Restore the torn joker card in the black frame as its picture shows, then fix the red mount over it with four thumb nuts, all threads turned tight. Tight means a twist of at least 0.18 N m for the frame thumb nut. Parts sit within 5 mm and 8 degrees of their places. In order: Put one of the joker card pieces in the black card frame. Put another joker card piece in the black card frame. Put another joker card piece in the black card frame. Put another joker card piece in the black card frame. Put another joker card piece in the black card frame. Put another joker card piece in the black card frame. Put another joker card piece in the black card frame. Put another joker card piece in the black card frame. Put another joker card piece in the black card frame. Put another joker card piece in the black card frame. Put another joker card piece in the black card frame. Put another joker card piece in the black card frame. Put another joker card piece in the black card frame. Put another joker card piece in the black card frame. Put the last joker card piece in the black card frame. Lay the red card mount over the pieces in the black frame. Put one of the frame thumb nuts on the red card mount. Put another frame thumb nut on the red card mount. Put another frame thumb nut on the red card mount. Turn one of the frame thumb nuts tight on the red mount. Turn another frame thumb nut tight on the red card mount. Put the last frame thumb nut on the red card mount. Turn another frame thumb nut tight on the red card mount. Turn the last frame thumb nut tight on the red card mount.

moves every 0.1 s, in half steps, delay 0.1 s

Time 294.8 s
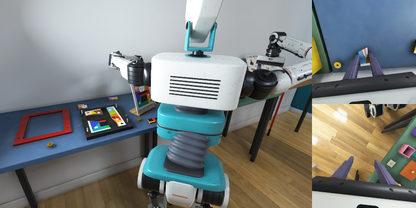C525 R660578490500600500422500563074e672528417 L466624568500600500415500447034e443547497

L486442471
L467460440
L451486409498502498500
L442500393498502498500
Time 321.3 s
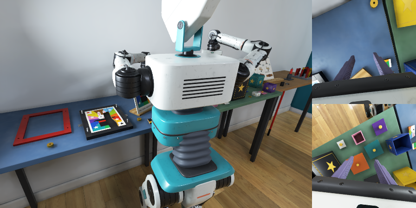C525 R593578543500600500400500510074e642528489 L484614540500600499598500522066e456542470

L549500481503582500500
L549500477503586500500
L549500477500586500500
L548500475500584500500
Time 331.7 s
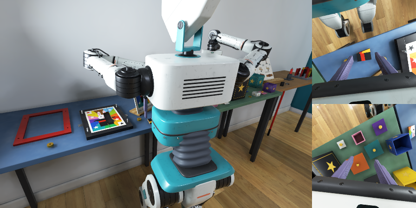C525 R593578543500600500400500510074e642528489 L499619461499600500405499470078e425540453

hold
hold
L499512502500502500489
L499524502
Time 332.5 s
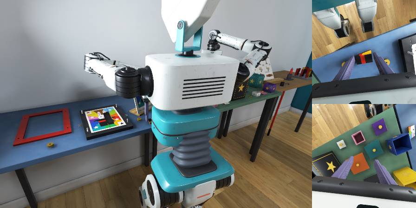C525 R593578543500600500400500510074e642528489 L499625462500600500404500471067e425543454

hold
L500500500500500500484
hold
hold
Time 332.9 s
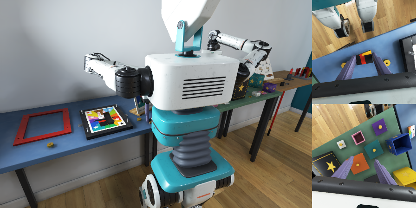C525 R593578543500600500400500510074e642528489 L499625462500600500404500471057e425544454

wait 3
L500482500
L498462499
L491446499500494500500
L480442497500484500500
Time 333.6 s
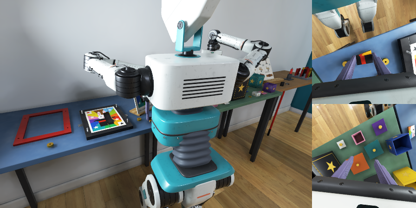C525 R593578543500600500400500510074e642528489 L499621462500600500404500471057e425542453

L458460496500464500500
L436484496499446502500
L423498493497438500500e443494429
L420500494500434500500
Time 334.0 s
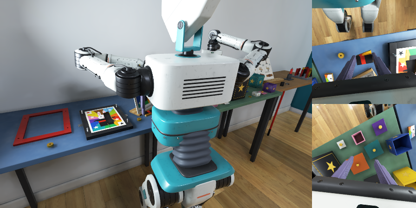C525 R593578543500600500400500510074e642528489 L490613461500600500415500448057e417537444

L418500494500434500500
L418500494499434502500
L418502494499434502500
L419500495500434503500
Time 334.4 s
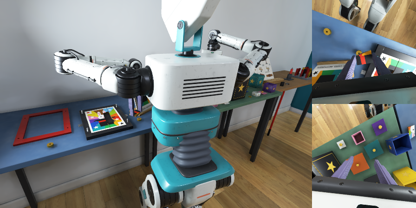C525 R593578543500600500400500510074e642528489 L472613460501600500451500413057e405538425

L418500494499432502500
L419500493500432500500
L419500493500434500500
L420502494499436502500
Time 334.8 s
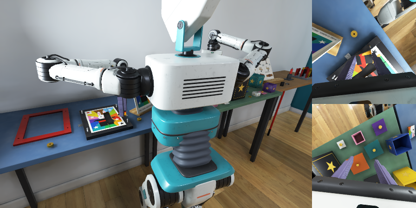C525 R593578543500600500400500510074e642528489 L454613458501600500500500400057e399541406

L434510496499444502500
L448520497500458503500
L470530498500476503500e500504483
L490534500e500502497
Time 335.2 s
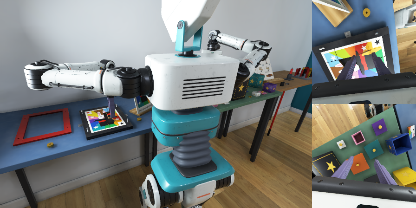C525 R593578543500600500400500510074e642528489 L439615457501600500541500409057e398544394

L499522502e498502499
L500508500
hold
hold
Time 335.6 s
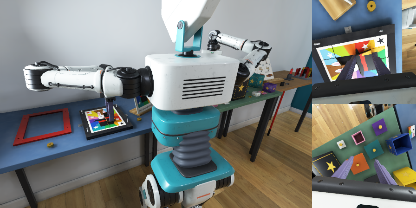C525 R593578543500600500400500510074e642528489 L438620457500600500544500410057e398545394

hold
L500500500496500505500
L499500502493500510500
L500500503489500512500
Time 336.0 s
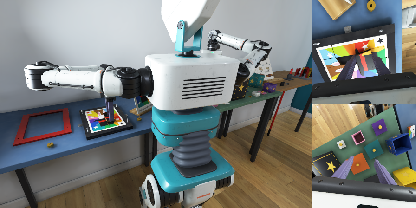C525 R593578543500600500400500510074e642528489 L438620457498600498544499410057e398544395

L500500503490500510500
L499504502495500506500
L498508499
L501506498
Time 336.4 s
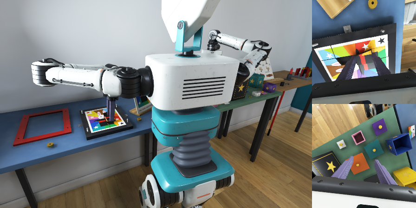C525 R593578543500600500400500510074e642528489 L438620457491599493544497410057e399543403

L502502497
L504500498
L502500497
L501502498502500497500
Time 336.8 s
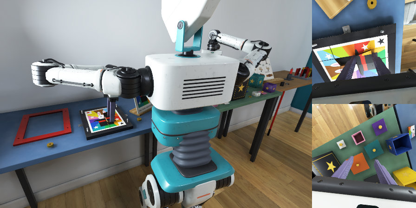C525 R593578543500600500400500510074e642528489 L438621457492599493544497410057e399544403

L500502500505500494500
L500504500506500492500
L500504500506500492500
L500502500506500492500
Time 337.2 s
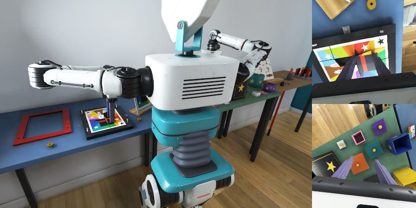C525 R593578543500600500400500510074e642528489 L438622457496600496544498410057e398544399

L500502500508500493500
hold
L500500500501500498500
L500500500
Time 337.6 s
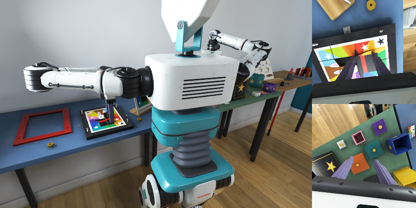C525 R593578543500600500400500510074e642528489 L438622457500600500544500410057e398545394

hold
L500500500500500500510
L500500500500500500507
hold
hold
